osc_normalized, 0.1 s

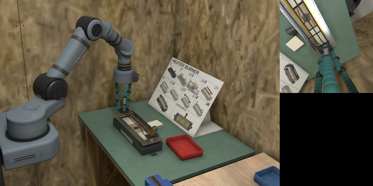R 560 229 103, 0 1 -100, -98 -21 0, 34. Base. Camera -110 -1090 826, 46 79 -40, 87 -49 3

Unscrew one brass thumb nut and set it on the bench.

[0.000, 0.000, 0.000, -0.005, -0.001, -0.331, 0.46, 0.000, 0.000, 0.000]
